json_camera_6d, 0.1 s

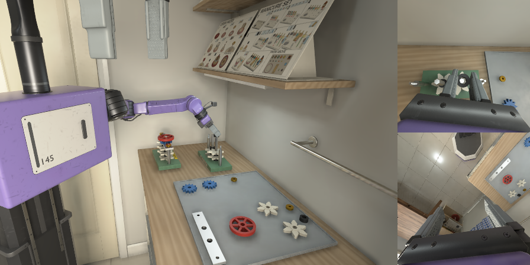R -79 -103 288, -1 95 30, 39 -28 88, 94. L 99 3 1265, 63 72 29, 9 30 -95, 29. Base. Camera 572, 1 -95 -30
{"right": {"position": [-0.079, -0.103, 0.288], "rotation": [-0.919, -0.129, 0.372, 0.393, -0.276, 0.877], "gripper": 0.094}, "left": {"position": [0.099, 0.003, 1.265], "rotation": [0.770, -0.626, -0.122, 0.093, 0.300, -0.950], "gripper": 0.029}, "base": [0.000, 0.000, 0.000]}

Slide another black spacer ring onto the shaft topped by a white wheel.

{"right": {"position": [-0.079, -0.103, 0.288], "rotation": [-0.920, -0.129, 0.371, 0.393, -0.276, 0.877], "gripper": 0.094}, "left": {"position": [0.099, 0.008, 1.268], "rotation": [0.769, -0.628, -0.116, 0.101, 0.300, -0.949], "gripper": 0.000}, "base": [0.000, 0.000, 0.000]}
